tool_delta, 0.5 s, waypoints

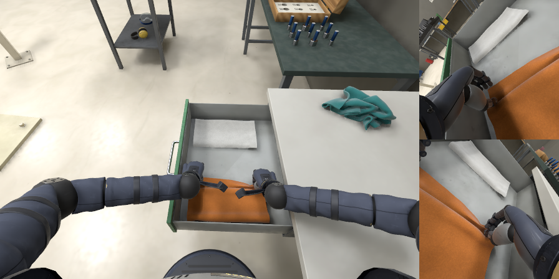R 185 745 309, 4 100 1, -1 -1 100, 0, tips 16 44 122, 19 60 125, 4 58 124, -13 53 122, -27 56 109. L -45 731 333, -3 100 2, -10 2 -100, 31, tips 15 -24 125, 21 -70 125, 3 -70 125, -13 -70 122, -28 -72 109. Base. Head 0 54. Camera 1408, 0 81 59, 100 0 0

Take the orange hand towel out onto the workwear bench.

R500500500500500500499t504531482i500478491m501491496r500500500l500500500 L500493506501501499501t500500500i500500500m500500500r500500500l500500500 B500500500 E500499
